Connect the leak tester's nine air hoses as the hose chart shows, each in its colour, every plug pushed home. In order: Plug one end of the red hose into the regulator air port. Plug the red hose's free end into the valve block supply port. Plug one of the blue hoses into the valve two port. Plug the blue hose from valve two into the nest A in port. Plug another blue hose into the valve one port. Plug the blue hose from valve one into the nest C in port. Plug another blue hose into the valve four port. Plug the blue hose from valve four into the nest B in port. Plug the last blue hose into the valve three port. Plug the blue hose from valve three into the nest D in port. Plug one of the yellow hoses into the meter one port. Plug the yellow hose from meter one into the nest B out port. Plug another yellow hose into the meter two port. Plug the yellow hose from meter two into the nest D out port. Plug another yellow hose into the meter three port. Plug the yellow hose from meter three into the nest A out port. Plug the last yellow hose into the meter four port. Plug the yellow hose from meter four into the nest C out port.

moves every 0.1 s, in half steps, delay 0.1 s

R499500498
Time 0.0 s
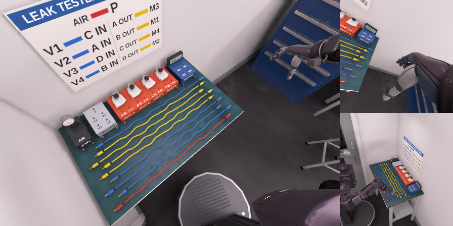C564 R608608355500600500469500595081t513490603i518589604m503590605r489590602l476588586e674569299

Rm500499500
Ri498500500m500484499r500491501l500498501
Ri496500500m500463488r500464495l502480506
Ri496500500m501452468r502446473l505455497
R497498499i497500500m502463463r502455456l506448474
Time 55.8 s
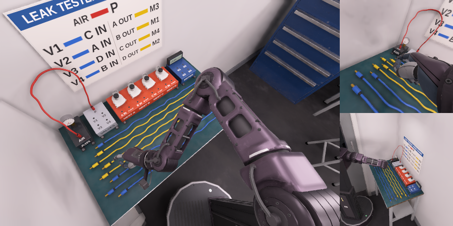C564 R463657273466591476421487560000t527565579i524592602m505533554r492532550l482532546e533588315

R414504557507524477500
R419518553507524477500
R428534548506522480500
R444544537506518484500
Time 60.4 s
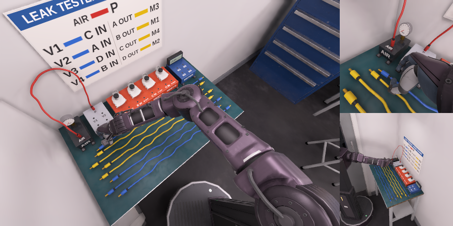C564 R433671300482591462419508559013t514521590i515556591m505537562r491534555l482533550e518596306

Rt500502500i500498500m500500501r501500500l500500499
Rt500499502i499505503r500500501l500500501
R493510490
R480526476498500501500e474518477
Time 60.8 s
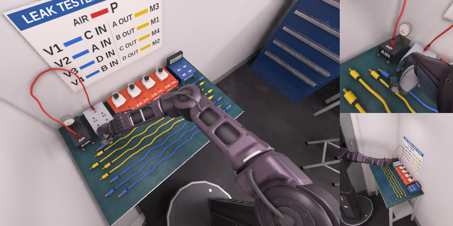C564 R433672300482591462420509559008t514524590i515553590m505537562r492534555l482533550e518596306

R476540471
R480546476
R492536486
R498516495
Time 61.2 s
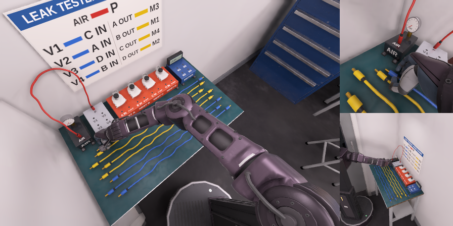C564 R429679295482590461419509559010t514524591i515555592m505537562r492534556l482533550e513602300

hold
hold
Rt499499500
hold
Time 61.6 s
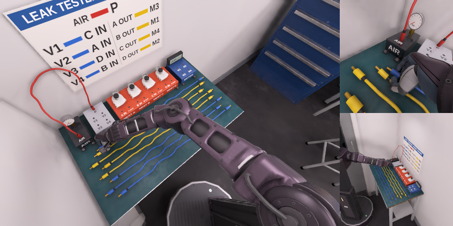C564 R429681295482590461419509559009t515524590i515555592m505537562r492534556l482533550e512603299

Rt499499501
hold
Rt499504501i500495500
Rt500505500
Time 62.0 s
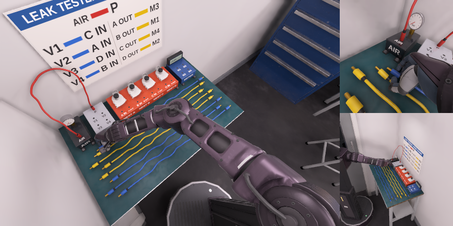C564 R428681295482590461419509559010t515523590i515555592m505537562r492534556l482533550e512603299

R501504497i501495500
Rt500503500i501495500
Ri501495500
Rt500502499i501495498l500500499
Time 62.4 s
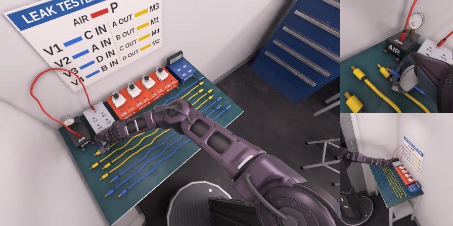C564 R429681294482590461419509559004t515527590i515550592m505537562r492534556l482533550e512603299

Rt501512494i502487492m500500498r500500498l501500498
R501504497t502521488i504481485m500500497
Rt503523487i504480485r500500497l501500498
Ri504480484m500500497l501500498
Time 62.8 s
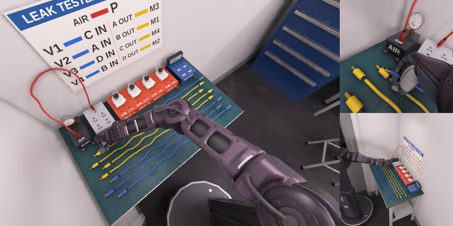C564 R429681294482590461419509559002t515527589i516547591m505537560r492534554l482533549e512603299

Rm500500497r500500498
Rt503523486i505480484r500500498l500500498
Rm500500497r500500498l500500498
hold
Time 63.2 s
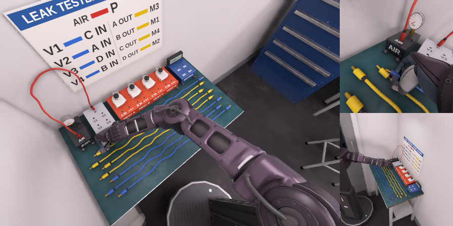C564 R429681294482590461419509559002t515528590i515547592m505537557r492534552l483533546e512603299

Ri505479484m500500498r500500498l500500498
Rm500500498r500500498
Rm500500498l502498502
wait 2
Ri505479483
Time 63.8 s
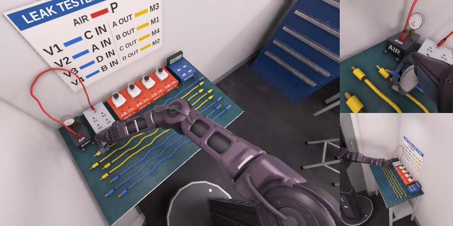C564 R429681294482590461419509559002t515528590i515547592m506537553r492533549l484531546e512603299

hold
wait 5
R502476499
R504450498502498499500
R508430498507486497500
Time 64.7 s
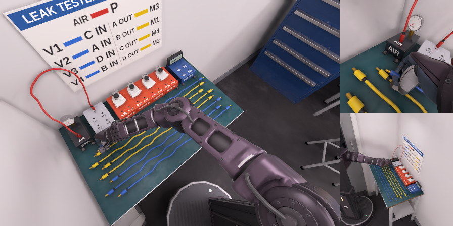C564 R429678295482591462419509559002t514528590i515547592m506537553r492533549l484531547e512602300

R514428496513476494500
R518436496515470493500
R518448496517468494500
R512458503519468494500
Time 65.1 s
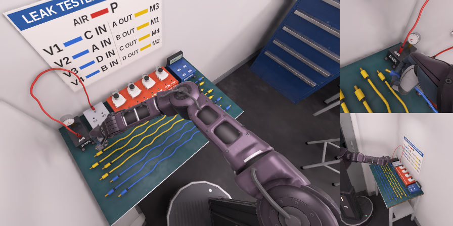C564 R432664295493595469410507542002t514528590i515547592m506537553r492533549l484531547e516591307

R508466507522470494500
R506472513524472495500
R503476516525474497500
R498480521528476498500
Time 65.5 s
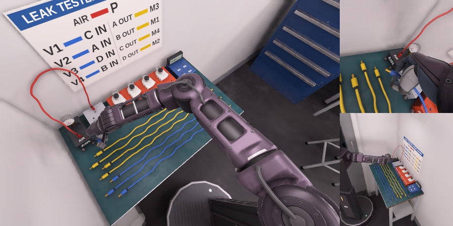C564 R433658297500599483403504526002t514528590i515547592m506537553r492533549l484531547e517588309

R496484526528478498500
R493486527530478499500
R494488529530480499500
R492490530531480501500
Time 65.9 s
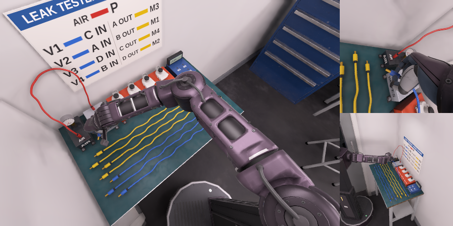C564 R432655304502600505401502510001t514528590i515547592m506537553r492533549l484531547e516586309

R492492530532480503500
R490494531532480503500
R491494533532482503500
R491496533532484503500
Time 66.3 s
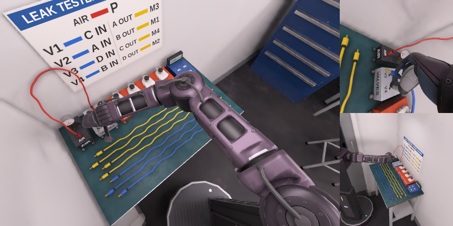C564 R430654313498595530400500494001t514528590i516547592m506537553r492533549l484531547e515586309

R491498533534484502500
R490500531534484502500e491500495
R491502533535484504500
R491504533536486506500
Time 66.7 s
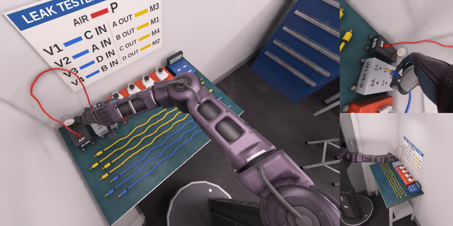C564 R427654321491585552402501483001t514528590i516547592m506537553r492533549l484531547e514586308

R493510534536490506500
R493514534534492507500
R493518532535494508500
R493520532535496510500
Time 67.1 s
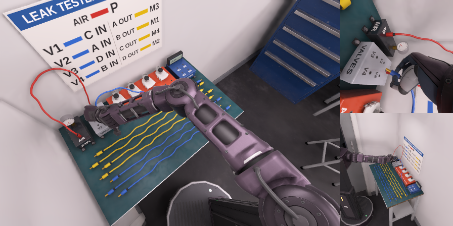C564 R425656328485572568403501477001t514528590i516547592m506537553r492533549l484531547e513589306

R494522529534498511500
R493518523528498509500
R497514517523500507500
R500508509
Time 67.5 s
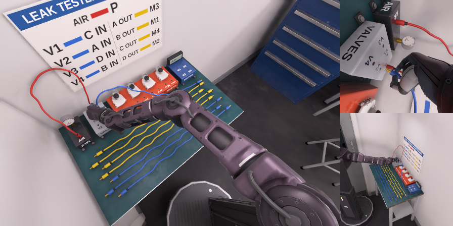C564 R423660335479554582403500475001t514528590i516547592m506537553r492533549l484531547e511597302

R501502502505500502500
hold
hold
hold
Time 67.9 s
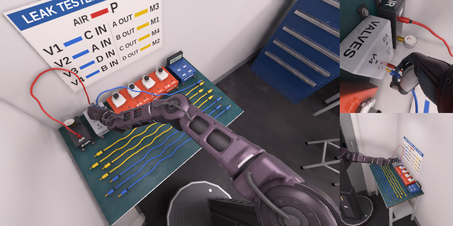C564 R423660336479550584403500476001t514528590i516547592m506537553r492533549l484531547e511600300

hold
R503500497507500501500
R502504495517500503500
R501506493521500503500
R502506495521500503500
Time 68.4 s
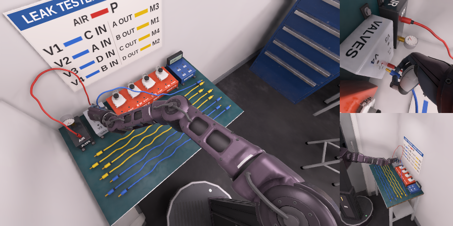C564 R423661335478545586403500475001t514528590i516547592m506537553r492533549l484531547e510601299

R502506495
R503504497505500502500
R501508497
R502512499
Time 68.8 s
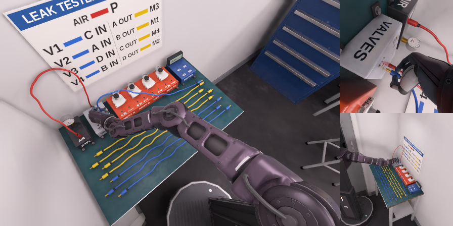C564 R423662335478536590403501475001t514528590i516547592m506537553r492533549l484531547e510604297

R502508499
R503504497
hold
hold
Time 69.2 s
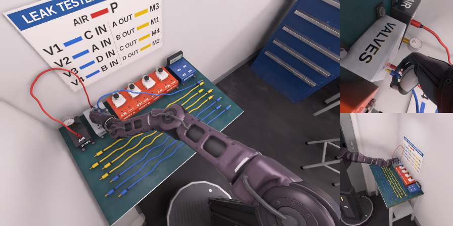C564 R423664335478536591403501476001t514528590i515547592m506537553r492533549l484531547e509606295

hold
hold
R502504495490500498500
R504508494482498499500
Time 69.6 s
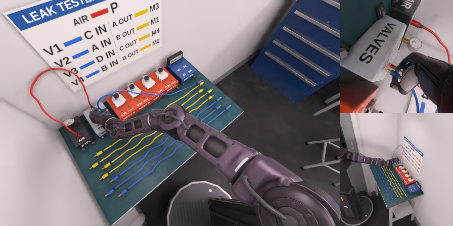C564 R423664335478536590403501476001t514528590i515547592m506537553r492533549l484531547e509605295

R504510494477498504500
R505512498477498508500
R504512498485500511500
R504516498492500512500
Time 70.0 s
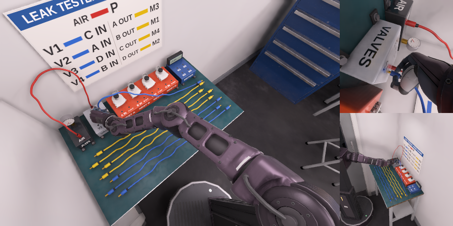C564 R424665335476547585403494475001t513529590i515547593m506537553r492533549l484531547e510605297

R504520498502500510500
R503524497510500508500
R503524497509500505500
R503524497
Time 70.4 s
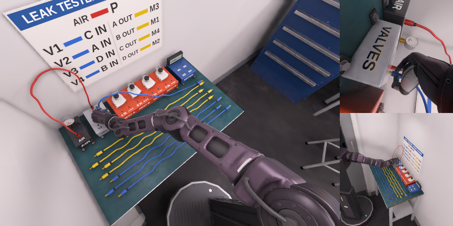C564 R424666335472544585404486476001t510529590i515548593m506537553r492533549l484531547e511608294

hold
hold
hold
hold
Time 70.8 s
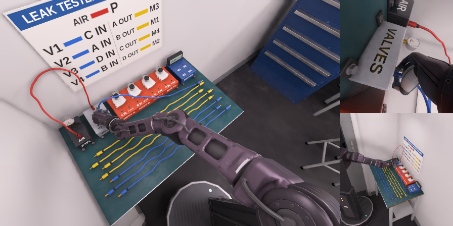C564 R424667335472543586404485476000t510530589i515548593m506537553r492533549l484531547e510609293

R502506499t504511494i503487492l499500500
R503502497t500501500i500499500l500500501
R507498486500500491500t500498500i500502500l501500500
R512492468501500482500t500496500i500504500l501500500
R523474444500504480500t501492501i500507499m500500502r500500501l500501501e514462535
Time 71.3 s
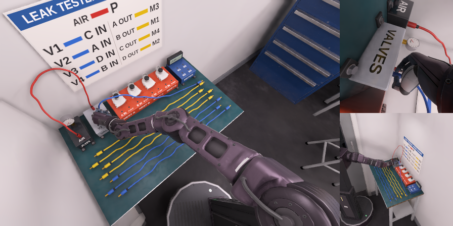C564 R424667333474544586404490476002t510529589i515550593m506537553r492533549l483531547e512607296

R537458426499510483500t502495501i499507499m500500505r500500502
R558450434495516489500t503498501i499504499m500499506r500501504l499502503
R576448454493520494500t503500500m500499506r500500504l500501502
R592454484492524497500i500499500m500500504r500500503
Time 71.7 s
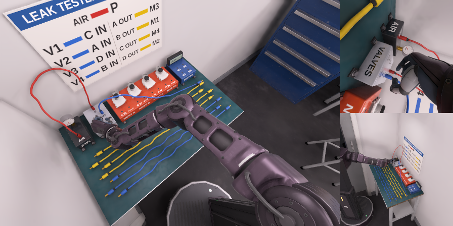C564 R432660321483548586402499482011t512523590i514556592m506537558r492533551l482532548e516601303

R601462509493524499500i500499500m500500503
R604466525493524499500t501500500r500500502
R603472532493524499500
R602476539491526500500
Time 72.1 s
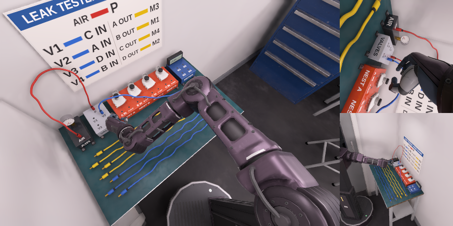C564 R455652322500553585400500500010t514523590i514555592m506536562r492533555l482532550e529588314

R600480546491526500500
R598486552493528499500
R597490554493528499500
R595494558491528500500
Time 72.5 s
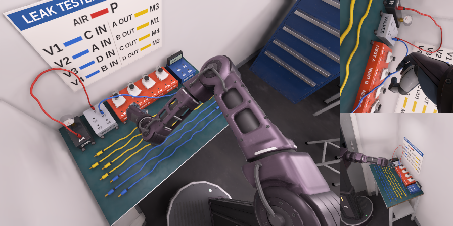C564 R474649330513558581401500516010t514523590i514555592m506536562r492533556l482532550e536578317

R592498561491528500500
R589502565491530500500
R588504568490530498500
R586506568488530499500
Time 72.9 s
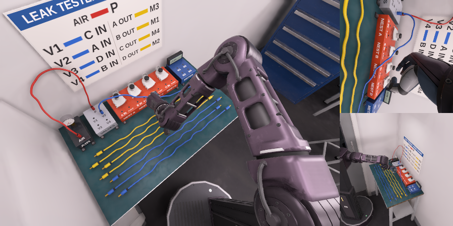C564 R495649343529563572407502535010t514523590i514555592m506536562r492533556l482532550e542565319

R584508569488532499500e520472500
R583512570490530498500
R582514573491530500500
R584516574491530500500
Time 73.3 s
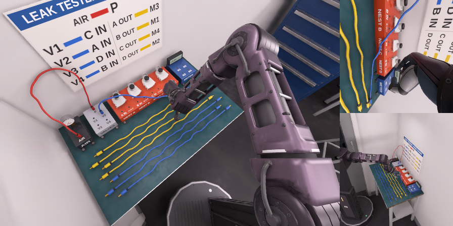C564 R516652360546568557418507557010t514523590i514555592m506536562r492533556l482532550e546558319

R582518573491530500500
R579524572490530498500
R574532572490528498500
R567544570491526500500
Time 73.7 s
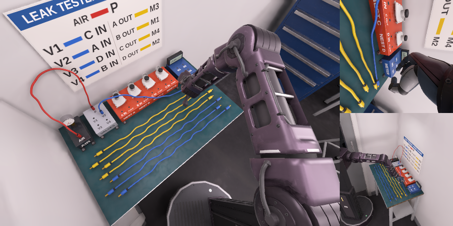C564 R531656373556571543431512571010t514523590i514555592m506536562r492533556l482532550e546560319

R558552568491524500500
R542550553493520499500
R528540538497514499500
R515524518
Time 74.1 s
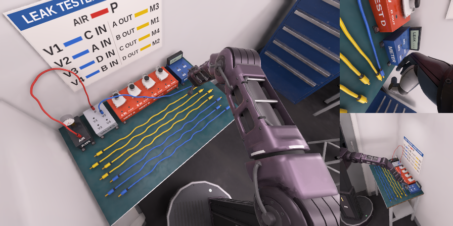C564 R545667388563574526446517582010t514523590i514555592m506536562r492533556l482532550e542578318

hold
R499500498500500500500
R499498498
hold
